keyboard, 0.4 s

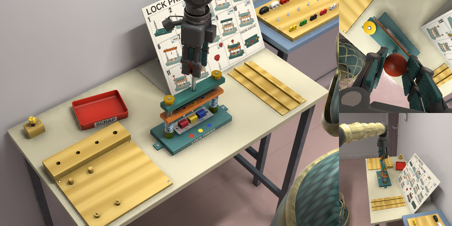R 68 871 1047, 0 100 1, 37 -1 93, 39. Base. Camera 1117, 0 71 70, 100 0 0

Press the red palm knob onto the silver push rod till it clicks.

> a1 f1 s1 x8
